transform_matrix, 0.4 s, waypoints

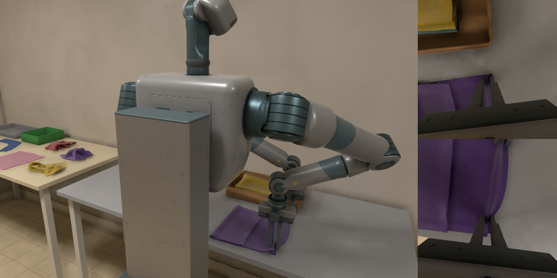R 336 -178 816, 0 -1 -100, 4 -100 1, 16. L 538 -175 816, 0 0 -100, 3 -100 0, 16. Base. Camera -666 -417 1532, 85 45 -28, 47 -88 1
right matrix: 0.999 0.041 0.001 0.336 0.041 -0.999 -0.006 -0.178 0.001 0.006 -1.000 0.816; gripper: 0.016
left matrix: 1.000 0.032 0.000 0.538 0.032 -0.999 0.003 -0.175 0.000 -0.003 -1.000 0.816; gripper: 0.016
base: 0.000 0.000 0.000

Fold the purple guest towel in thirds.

right matrix: 0.999 0.041 0.000 0.336 0.041 -0.999 -0.005 -0.174 0.000 0.005 -1.000 0.813; gripper: 0.009
left matrix: 0.999 0.032 -0.002 0.538 0.032 -0.999 0.004 -0.171 -0.002 -0.004 -1.000 0.814; gripper: 0.008
